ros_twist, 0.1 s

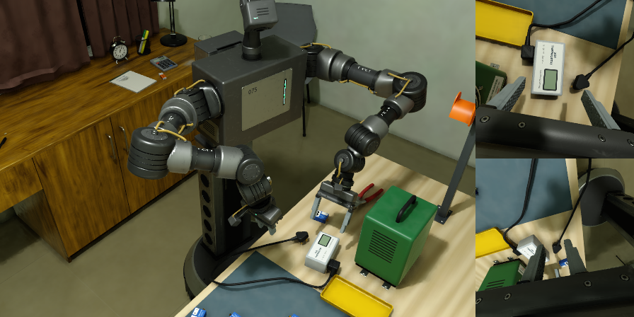R 430 -245 185, -4 29 -96, -99 -15 0, 32. L 481 -30 109, 15 -47 -87, -96 -27 -2, 95. Base. Camera 1116 -876 1187, -62 47 -63, 61 79 0

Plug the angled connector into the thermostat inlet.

right_twist: {linear: {x: 0.000, y: 0.000, z: 0.000}, angular: {x: 0.00, y: 0.00, z: 0.00}}
right_gripper: {position: 0.032}
left_twist: {linear: {x: -0.012, y: 0.002, z: 0.048}, angular: {x: 0.00, y: 0.00, z: 0.00}}
left_gripper: {position: 0.095}
cmd_vel: {linear: {x: 0.000, y: 0.000}, angular: {z: 0.00}}
